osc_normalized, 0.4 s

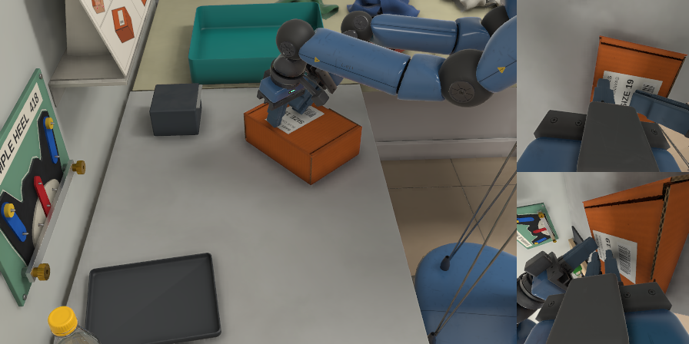R 595 -61 106, 56 62 -55, -36 -41 -84, 12. L 644 -17 97, 21 -17 -96, -67 -74 -1, 0. Base. Camera 538 1001 826, 11 -75 -65, -99 -11 -3

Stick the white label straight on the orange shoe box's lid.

[-0.052, -0.052, -0.066, 0.000, 0.000, 0.000, 0.74, 0.000, 0.002, 0.000, 0.000, 0.000, 0.000, 1.00, 0.000, 0.000, 0.000]
